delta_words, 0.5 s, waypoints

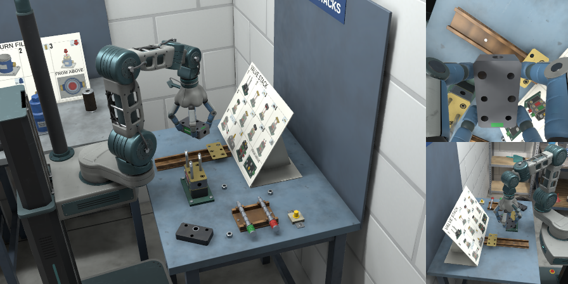R -118 914 1524, 1 100 0, 100 -1 5, 77, tips 0 -48 157, 49 0 157, 0 49 157, -48 0 157. Base. Camera 1080, -3 54 84, 100 5 0

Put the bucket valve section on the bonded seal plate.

R right 4 up 24 near 152 cw 32 close 15t500530490i455501480m501455480r544501481 B500500500
